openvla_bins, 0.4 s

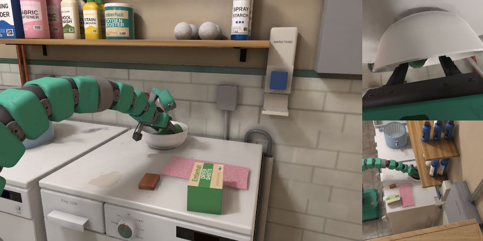R -59 35 1014, 37 39 84, -88 -13 45, 70. Camera 374, 2 -96 -27

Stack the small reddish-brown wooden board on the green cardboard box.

127 119 122 128 128 128 169
